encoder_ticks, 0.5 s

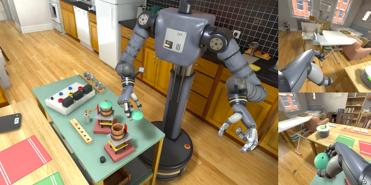R joints 26 13 -40 109 23 -69 60, 520 52 963, -1 62 -79, 100 3 0, 42, tips 15 8 124, 15 87 126, 6 45 63, -10 42 56, -22 41 51. L joints -7 48 16 128 14 -81 107, 499 461 1056, 71 -15 -68, -21 -98 0, 69, tips 15 -5 125, 23 -89 125, 6 -89 126, -10 -40 66, -21 -39 60. Torso joints 753. Base. Camera 1061 444 1547, -67 -47 -57, -60 80 6
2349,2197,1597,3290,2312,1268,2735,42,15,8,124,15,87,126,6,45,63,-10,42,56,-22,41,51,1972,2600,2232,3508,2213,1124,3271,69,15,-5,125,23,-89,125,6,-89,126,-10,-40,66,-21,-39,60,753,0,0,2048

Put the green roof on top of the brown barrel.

2458,2209,1646,3129,2462,1310,2610,27,15,21,124,16,75,126,6,45,63,-11,42,56,-21,41,52,1972,2600,2233,3508,2213,1125,3271,70,15,-5,125,23,-89,125,6,-89,126,-10,-41,66,-21,-39,60,753,0,0,2048
